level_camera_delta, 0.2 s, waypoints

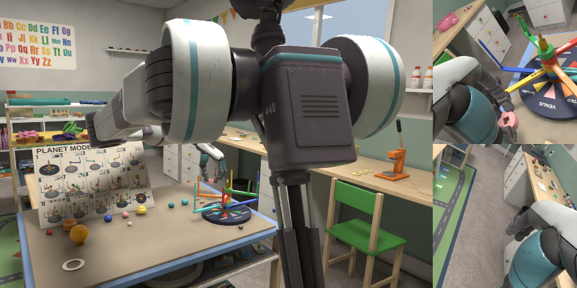R 279 184 1580, 0 100 0, -29 -1 96, 119, tips 21 -14 152, 30 130 154, 6 130 155. L -4 418 1311, -1 100 0, -99 -1 15, 21, tips 22 -34 154, 34 -76 154, 9 -74 155. Camera 536, 1 20 98, 100 -3 0

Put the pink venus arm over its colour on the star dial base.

R499501500499500500500t500500500i500500500m500500500 L520460460499472499485t503469489i498513495m499515493
